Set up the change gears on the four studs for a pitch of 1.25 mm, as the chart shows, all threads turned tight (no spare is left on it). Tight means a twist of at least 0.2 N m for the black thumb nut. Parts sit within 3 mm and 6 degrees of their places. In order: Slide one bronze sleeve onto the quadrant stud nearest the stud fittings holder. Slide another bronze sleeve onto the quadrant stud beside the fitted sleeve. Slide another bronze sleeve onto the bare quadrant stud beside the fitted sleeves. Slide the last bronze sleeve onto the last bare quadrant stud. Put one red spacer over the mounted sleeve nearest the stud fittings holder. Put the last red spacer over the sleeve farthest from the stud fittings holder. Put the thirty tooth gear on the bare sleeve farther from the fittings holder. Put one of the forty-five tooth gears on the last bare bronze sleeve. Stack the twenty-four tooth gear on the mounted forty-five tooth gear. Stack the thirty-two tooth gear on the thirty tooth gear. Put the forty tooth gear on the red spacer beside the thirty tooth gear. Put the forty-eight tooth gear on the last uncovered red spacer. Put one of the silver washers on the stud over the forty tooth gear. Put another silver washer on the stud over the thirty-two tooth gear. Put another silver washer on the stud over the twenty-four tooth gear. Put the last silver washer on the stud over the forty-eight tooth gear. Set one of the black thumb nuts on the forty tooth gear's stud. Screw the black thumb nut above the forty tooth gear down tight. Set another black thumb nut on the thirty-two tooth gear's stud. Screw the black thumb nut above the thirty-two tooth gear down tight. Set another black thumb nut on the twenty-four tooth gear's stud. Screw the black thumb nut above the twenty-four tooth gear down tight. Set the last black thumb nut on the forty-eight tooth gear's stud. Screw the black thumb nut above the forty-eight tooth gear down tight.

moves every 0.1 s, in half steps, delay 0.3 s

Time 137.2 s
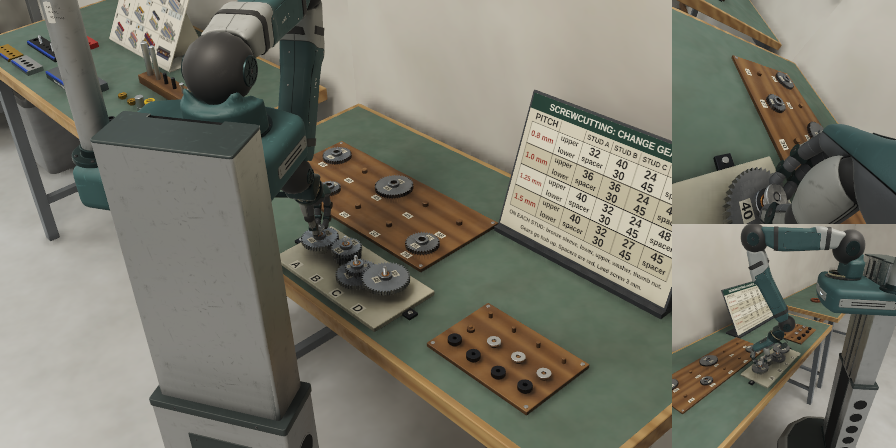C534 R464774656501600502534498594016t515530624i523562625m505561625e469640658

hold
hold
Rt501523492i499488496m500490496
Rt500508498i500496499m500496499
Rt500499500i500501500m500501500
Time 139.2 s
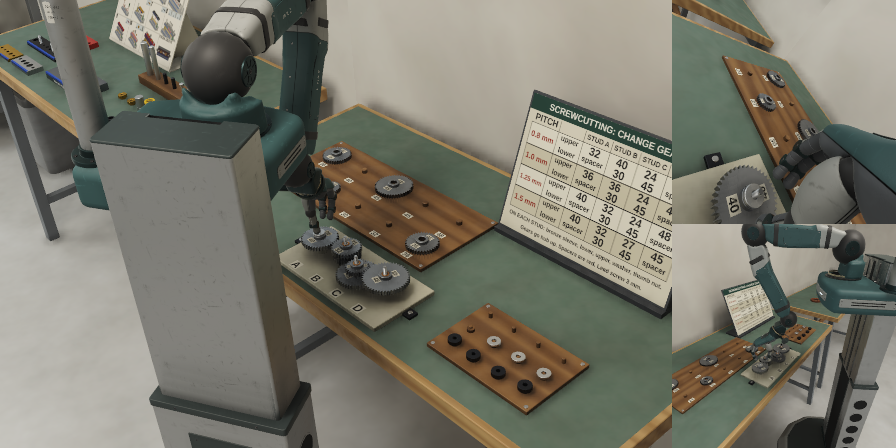C534 R467768652501600502540498592039t515520624i523574625m506574625e471635657

R567502433498536499500
R566502435498536499500
R566500435500536500500
R566500435500536500500
R567500433498536499500
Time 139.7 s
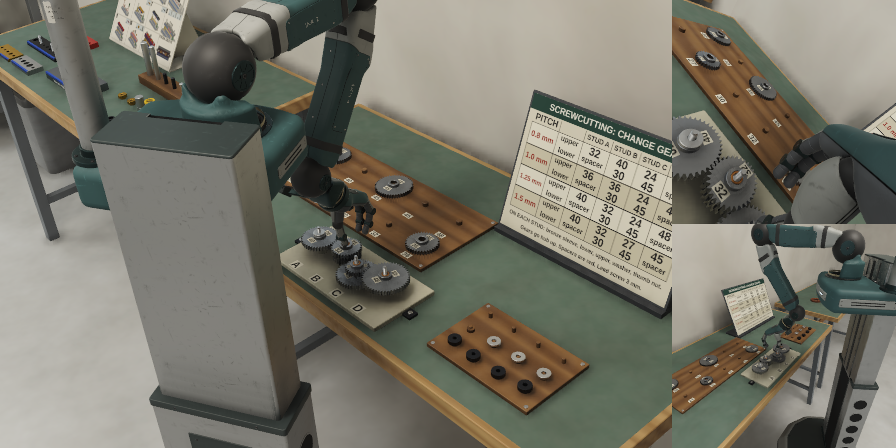C534 R485766634501600502567498574040t515519624i523574625m506575625e494637643

R568502431498536499500
R568504431498536499500
R571508428499534497500
R572510427499534497500
R573512425500534500500
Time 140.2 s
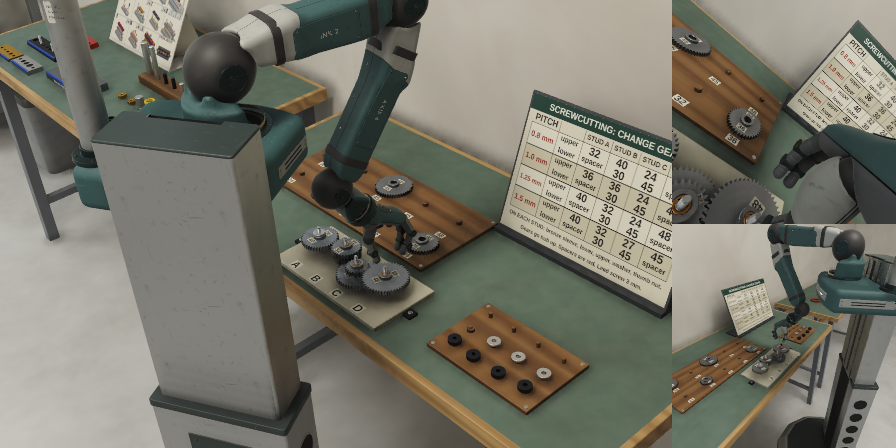C534 R502767616501600501588499547040t515519624i523574625m506575625e513637621

R574514423500532500500
R576514424498530499500
R574514423500528500500
R571516424500526500500
R571520426498524499500
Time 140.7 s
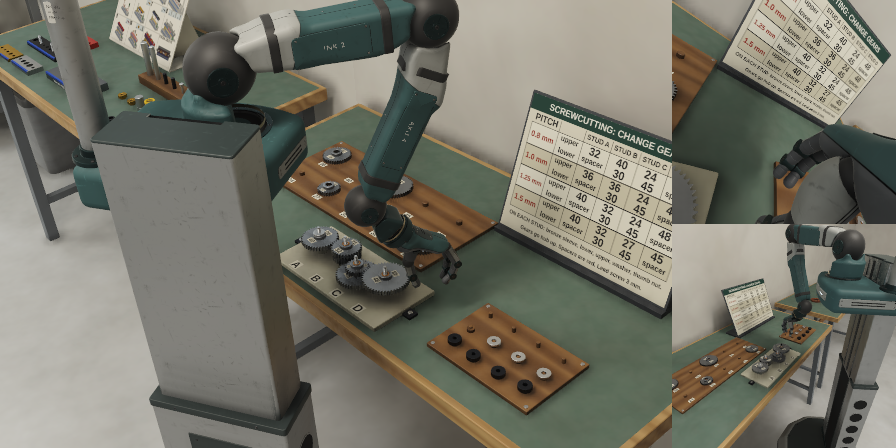C534 R522770596502600501599498517040t515519624i523574625m506575625e523635595

R570528427498520499500
R562534433498518499500
R546530449500512500500
R529522468500508500500
R515510483
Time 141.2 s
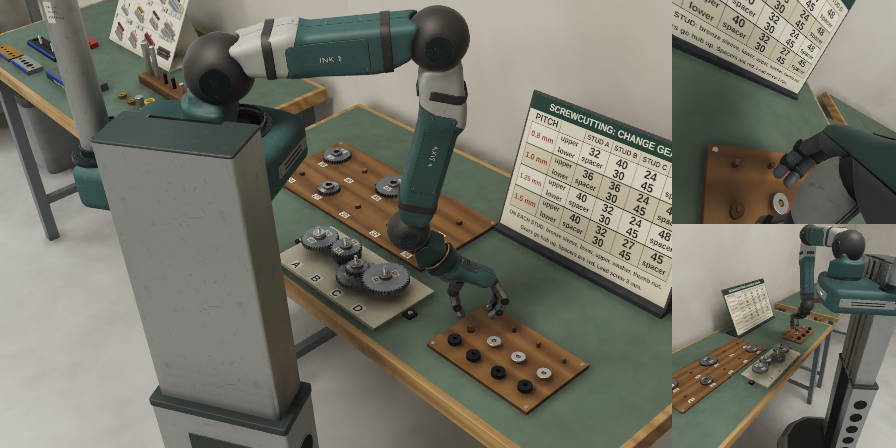C534 R541776577502600500600498495040t515519624i523574625m506575625e525636575

hold
R499500497
hold
hold
hold
